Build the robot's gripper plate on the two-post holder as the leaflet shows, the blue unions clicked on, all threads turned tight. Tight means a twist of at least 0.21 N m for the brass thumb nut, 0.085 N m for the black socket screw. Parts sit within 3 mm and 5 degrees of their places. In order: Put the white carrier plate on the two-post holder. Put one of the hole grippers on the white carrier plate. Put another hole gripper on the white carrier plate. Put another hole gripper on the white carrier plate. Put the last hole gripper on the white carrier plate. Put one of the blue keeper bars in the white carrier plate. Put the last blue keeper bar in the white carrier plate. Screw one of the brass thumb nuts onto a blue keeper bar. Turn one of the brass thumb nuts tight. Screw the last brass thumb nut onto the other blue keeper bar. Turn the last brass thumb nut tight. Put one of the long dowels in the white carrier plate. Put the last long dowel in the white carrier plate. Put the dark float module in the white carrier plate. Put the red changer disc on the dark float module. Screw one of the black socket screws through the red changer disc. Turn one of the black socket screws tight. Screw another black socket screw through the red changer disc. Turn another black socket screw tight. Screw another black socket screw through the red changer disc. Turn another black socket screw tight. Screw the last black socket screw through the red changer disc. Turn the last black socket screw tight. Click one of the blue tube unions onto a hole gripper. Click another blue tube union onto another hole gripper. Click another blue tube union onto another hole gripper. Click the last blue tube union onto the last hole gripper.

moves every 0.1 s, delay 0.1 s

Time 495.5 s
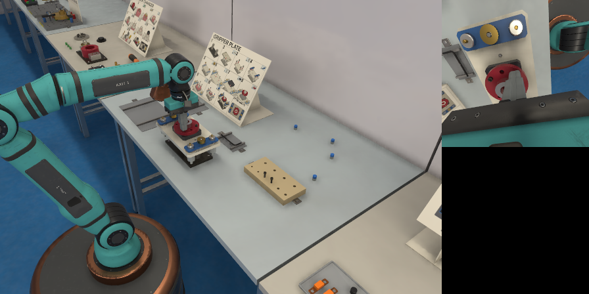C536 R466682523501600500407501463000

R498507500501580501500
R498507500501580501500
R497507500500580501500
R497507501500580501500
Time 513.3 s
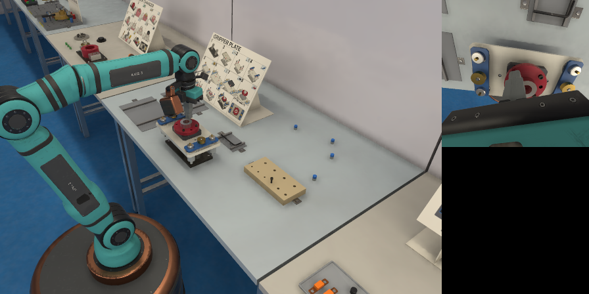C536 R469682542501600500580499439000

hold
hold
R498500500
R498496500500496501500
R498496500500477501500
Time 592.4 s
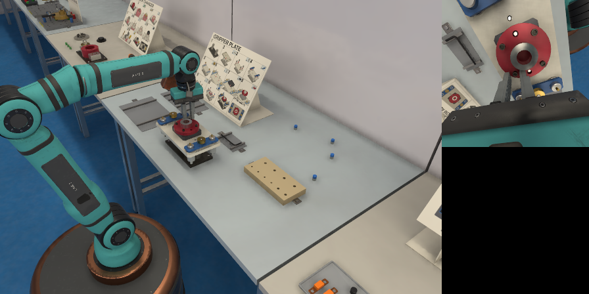C536 R469683543500600500409500458018

hold
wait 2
R499499499500502500500
R499499500500512500500
R500499500500523500500
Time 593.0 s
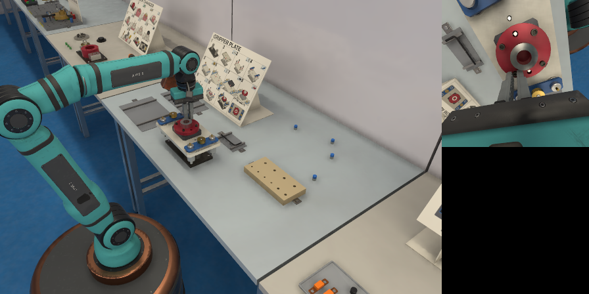C536 R469683542500600500409500459008

R500499500500532500500
R500499499500537500500
R500499499501539499500
R500499499501539499495
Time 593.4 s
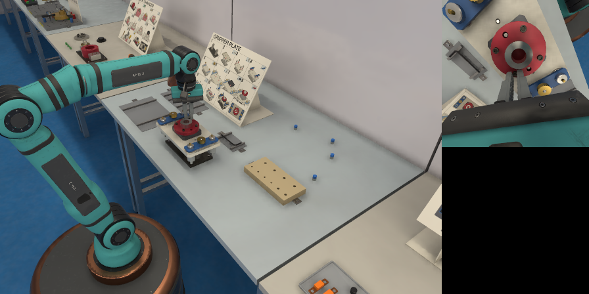C536 R469683542500600500401500490009

R500499499500539499495
R500499499500539500500
R500499499500540500500
R500499499500540500500
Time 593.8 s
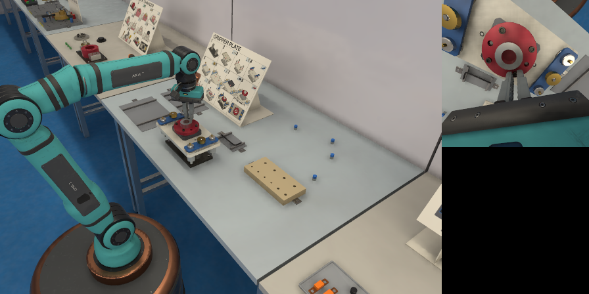C536 R469683542500600500405500531009

R500499499500540500500
R500499499500537500500
R500499500500528500500
hold
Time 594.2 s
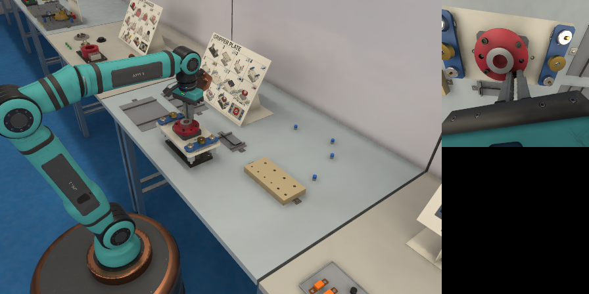C536 R469683542500600500425500567008

hold
R499499500
hold
hold
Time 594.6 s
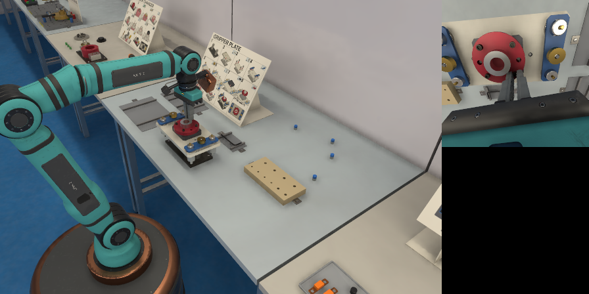C536 R470683542500600500432500574008

R499499500500500499510
R499499500500500499507
hold
hold
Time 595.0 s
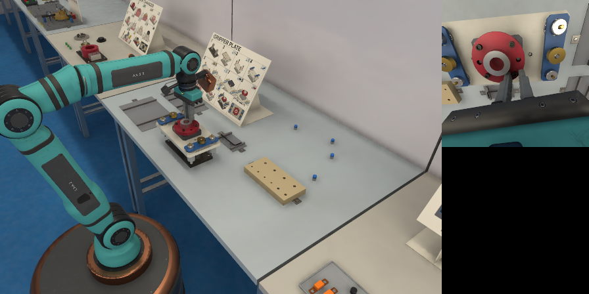C536 R469683542500600500432500574015

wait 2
R499497499
R499491499
R500483498500502500500
R506480490500508500500
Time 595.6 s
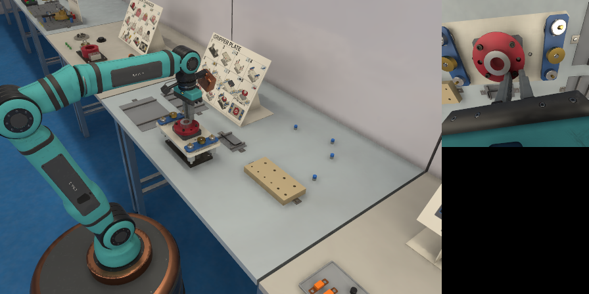C536 R469682542500600500432500574015

R512482481500515500500
R519490471500522500500
R522499467500525500503
R518508472500521500500
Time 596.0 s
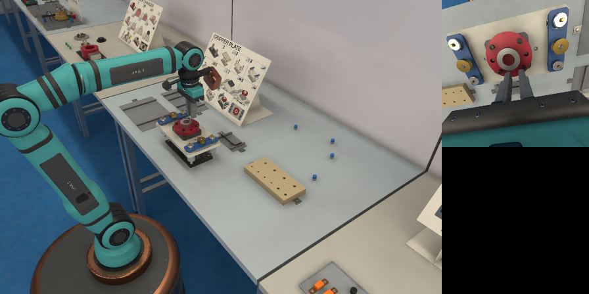C536 R474678535500600500447500585015

R511513482500514500500
R505511491
R501507496
hold
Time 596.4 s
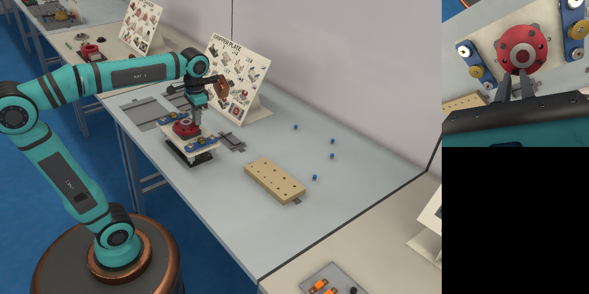C536 R477681531500600500458500591018

R499501499500501500500
hold
hold
hold
hold
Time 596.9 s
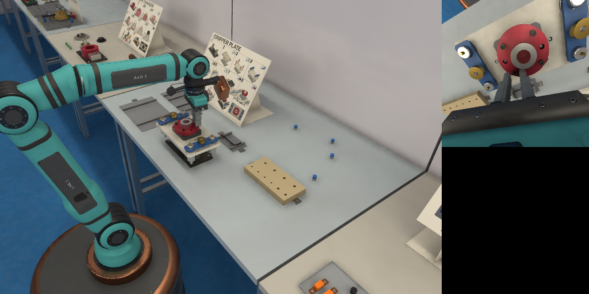C536 R477682531500600500459500591018

R500502500
R500505500
R500506500
hold
hold
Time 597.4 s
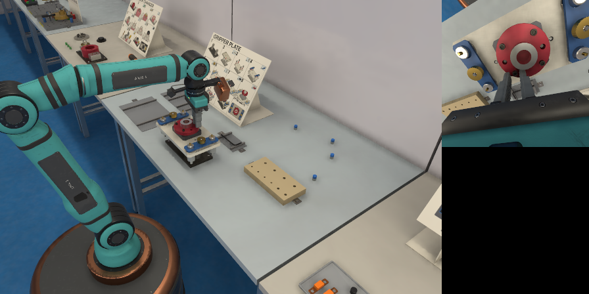C536 R477683531500600500459500591018

hold
R499499499500500499491
hold
hold
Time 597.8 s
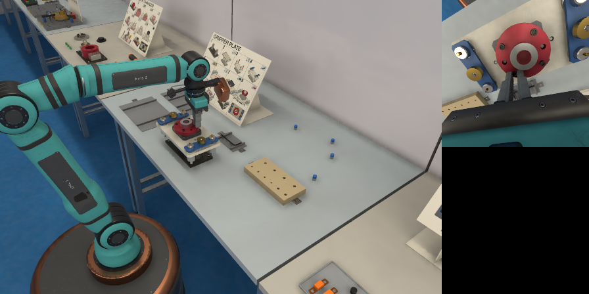C536 R477683531500600500459500591009

hold
R499499499500502500495
R499499499500511500495
R499499499500523500500
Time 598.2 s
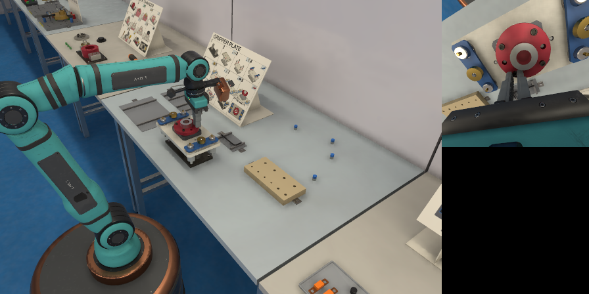C536 R477683531500600500461500592009

R499499499500532500500
R499499499500537500500
R499499499500539500500
R499499499500539500500
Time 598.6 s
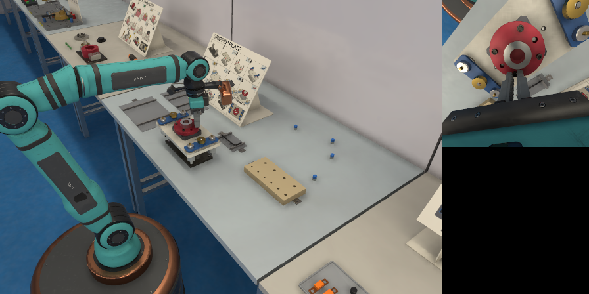C536 R477683531500600500496500600008

R499499499500539500500
R499499499500539500500
R499499499500540500500
R499499499500540500500
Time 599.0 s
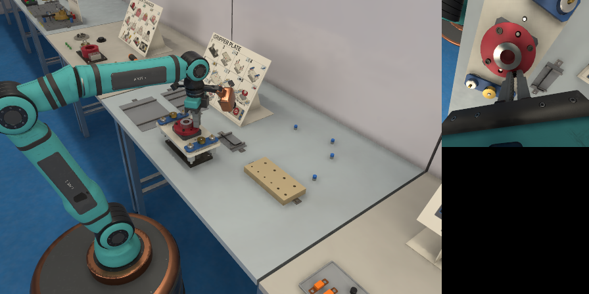C536 R477683530500600500536500593008

R498499499500540500500
R498499499500538500500
R498499499500528500500
R499499499500517500500
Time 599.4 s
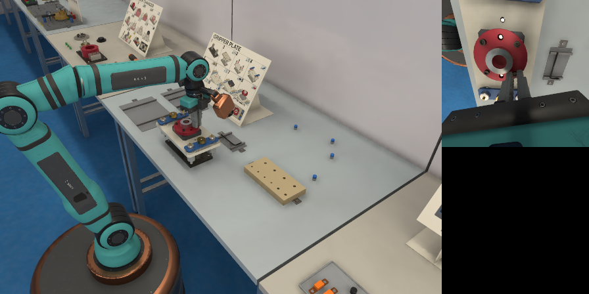C536 R477683530500600500567500574009

hold
hold
hold
hold
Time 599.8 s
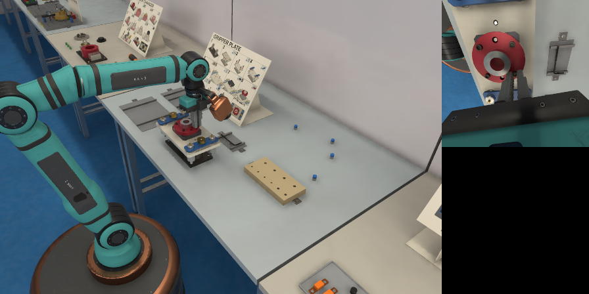C536 R477683530500600500574500567009

R499499500500500500510
R499499500500500500507
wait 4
R499498500
R499491500500497500500
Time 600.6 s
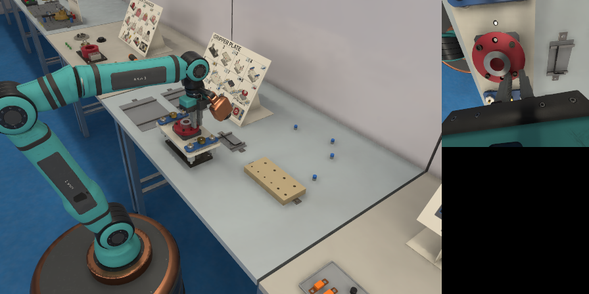C536 R477683530500600500574500567016

R499484499500492500500
R499481499500477500500
R498482498500462500500
R495486497500448500500
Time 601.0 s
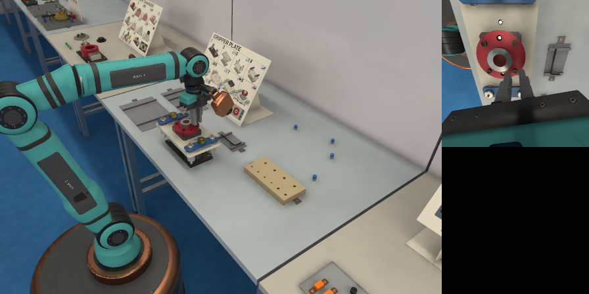C536 R477679530500600500561500579016

R493488495500440500503
R490491494500437500500
R489493493500436500500
R488496492500435500500
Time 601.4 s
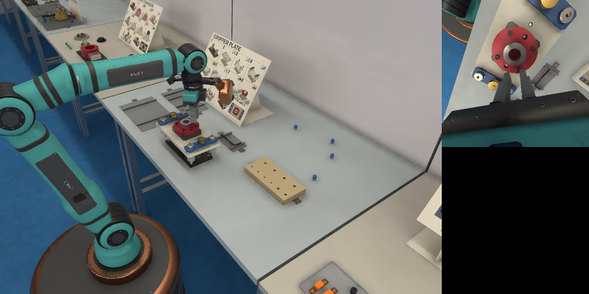C536 R475676528500600499501501600019

R488498492501435500500
R488500492501435500500
R487501492501435500500
R487502491500435500500
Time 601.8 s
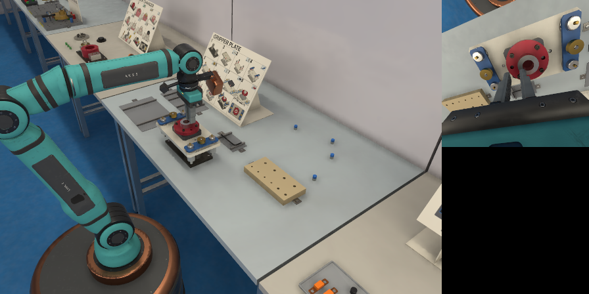C536 R471676526500600500437500578019

R487503491500435500500
R488504492500435500500
R489504493500435500500
R490505494500437500500
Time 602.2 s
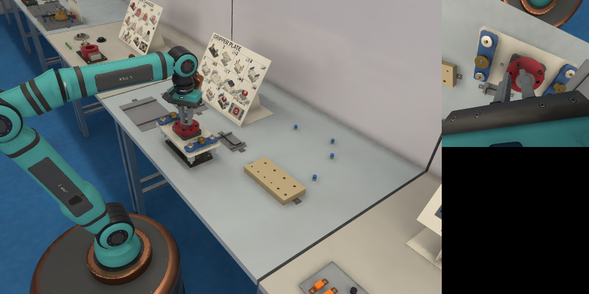C536 R468677524500600500402500520019

R491507494500442500500
R494510496500455500500
R496512497500469500500
R498509499500483500500
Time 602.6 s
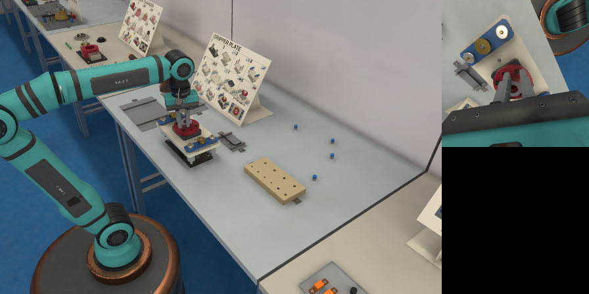C536 R466680522501600500405501468019

hold
hold
hold
hold
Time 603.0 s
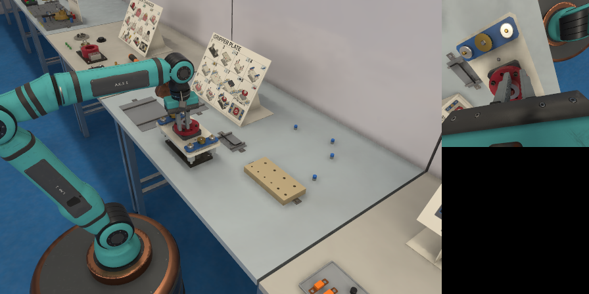C536 R466681522500600500408501461019

hold
R499503500
R499506499
R499506499
hold
R500501500
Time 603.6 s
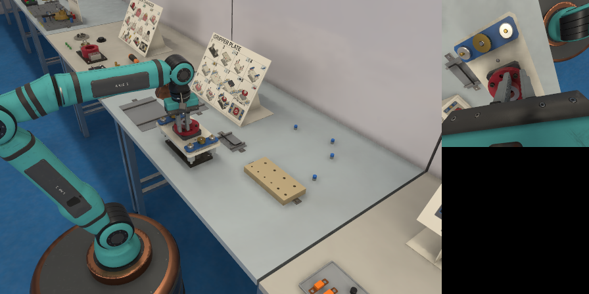C536 R466683522500600500408501461019

hold
R499500500500499500490
R499499500
hold
hold
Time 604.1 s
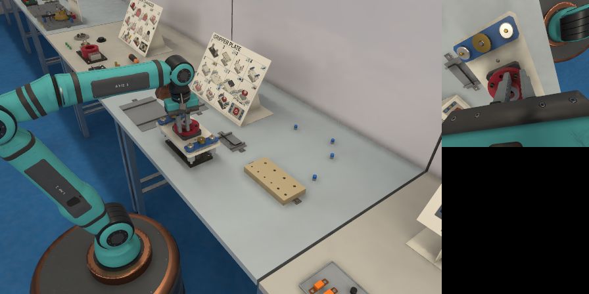C536 R466683522500600500408501461019

hold
hold
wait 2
R499499499500507500500
R499499499500518500500
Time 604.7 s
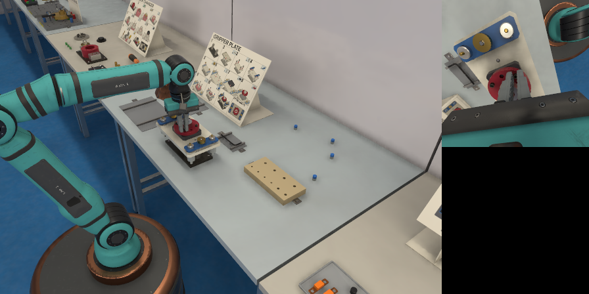C536 R466683522500600500408501461009

R498499499500528500500
R498499500500535500500
R498499500500538500500
R498499500500539500500
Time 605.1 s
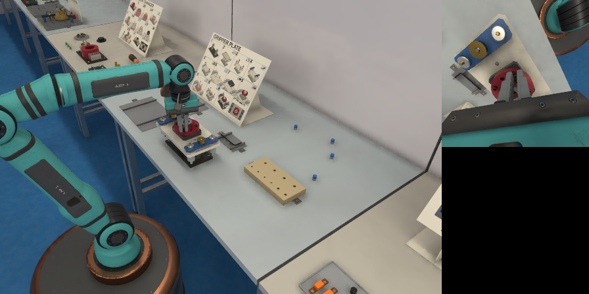C536 R466683522500600500402500482009

R498499500500540500495
R498499500500540500495
R498499500500540500495
R498499500500539500500
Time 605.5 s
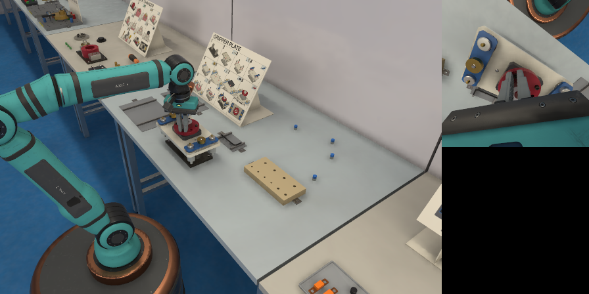C536 R465683522500600500404500529009

R498499500500539500500
R498500500500539500500
R498500500500533500500
R498500500500522500500
